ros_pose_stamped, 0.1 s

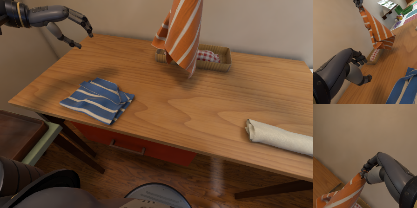R 614 57 1301, 50 32 -80, 76 28 59, 0, tips 14 42 122, 19 55 126, 3 58 126, -13 50 122, -27 52 109. L 502 379 1062, 35 -39 -85, -57 64 -52, 42, tips 15 -18 124, 21 -75 125, 4 -75 125, -13 -76 121, -28 -78 109. Base. Head 15 52. Camera 123 19 1287, 60 16 -79, 26 -97 0
right_pose: {position: {x: 0.6135, y: 0.0567, z: 1.3008}, orientation: {x: 0.527, y: 0.790, z: 0.288, w: 0.123}}
right_gripper: {position: 0.0000}
right_thumb: {thumb_x: 0.0140, thumb_y: 0.0423, thumb_z: 0.1223}
right_index: {index_x: 0.0186, index_y: 0.0554, index_z: 0.1255}
right_middle: {middle_x: 0.0027, middle_y: 0.0582, middle_z: 0.1262}
right_ring: {ring_x: -0.0127, ring_y: 0.0500, ring_z: 0.1218}
right_little: {little_x: -0.0274, little_y: 0.0520, little_z: 0.1093}
left_pose: {position: {x: 0.5019, y: 0.3786, z: 1.0616}, orientation: {x: -0.342, y: 0.900, z: -0.253, w: 0.096}}
left_gripper: {position: 0.0420}
left_thumb: {thumb_x: 0.0146, thumb_y: -0.0183, thumb_z: 0.1244}
left_index: {index_x: 0.0215, index_y: -0.0754, index_z: 0.1254}
left_middle: {middle_x: 0.0039, middle_y: -0.0753, middle_z: 0.1254}
left_ring: {ring_x: -0.0129, ring_y: -0.0759, ring_z: 0.1215}
left_little: {little_x: -0.0279, little_y: -0.0777, little_z: 0.1095}
base: {forward: 0.0000, left: 0.0000, turn_left: 0.000}
head: {pan: 0.261, tilt: 0.907}

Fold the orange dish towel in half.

right_pose: {position: {x: 0.6124, y: 0.0359, z: 1.3218}, orientation: {x: 0.533, y: 0.782, z: 0.296, w: 0.128}}
right_thumb: {thumb_x: 0.0187, thumb_y: 0.0642, thumb_z: 0.1121}
right_index: {index_x: 0.0194, index_y: 0.0398, index_z: 0.1193}
right_middle: {middle_x: 0.0041, middle_y: 0.0484, middle_z: 0.1218}
right_ring: {ring_x: -0.0127, ring_y: 0.0499, ring_z: 0.1218}
right_little: {little_x: -0.0275, little_y: 0.0520, little_z: 0.1093}
left_pose: {position: {x: 0.5009, y: 0.3565, z: 1.0646}, orientation: {x: -0.341, y: 0.897, z: -0.262, w: 0.100}}
left_gripper: {position: 0.0428}
left_thumb: {thumb_x: 0.0148, thumb_y: -0.0187, thumb_z: 0.1244}
left_index: {index_x: 0.0215, index_y: -0.0764, index_z: 0.1254}
left_middle: {middle_x: 0.0039, middle_y: -0.0760, middle_z: 0.1254}
left_ring: {ring_x: -0.0128, ring_y: -0.0761, ring_z: 0.1215}
left_little: {little_x: -0.0279, little_y: -0.0779, little_z: 0.1094}
